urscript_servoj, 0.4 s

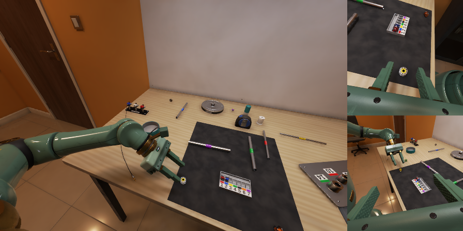R joints 16 42 22 142 -101 94 -66, 372 -188 217, 27 90 -35, 96 -21 19, 110. L joints 44 64 -45 126 -101 59 -54, 429 145 55, 13 -77 -63, -98 -17 1, 47. Torso joints 224. Base. Camera 194 41 471, 72 37 -59, 46 -89 0
servoj([0.2725, 0.7244, 0.3870, 2.4752, -1.7670, 1.6487, -1.1455]) # right
rq_move(0) # right
servoj([0.7758, 1.1144, -0.7923, 2.1922, -1.7622, 1.0313, -0.9456]) # left
rq_move(147) # left
set_torso([0.224])
set_base([0.000, 0.000, 0.0000])

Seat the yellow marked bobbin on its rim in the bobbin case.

servoj([0.2730, 0.7248, 0.3865, 2.4758, -1.7678, 1.6484, -1.1444]) # right
servoj([0.7371, 1.1129, -0.7972, 2.1695, -1.7412, 0.9944, -0.9942]) # left
set_base([0.000, 0.000, 0.0001])
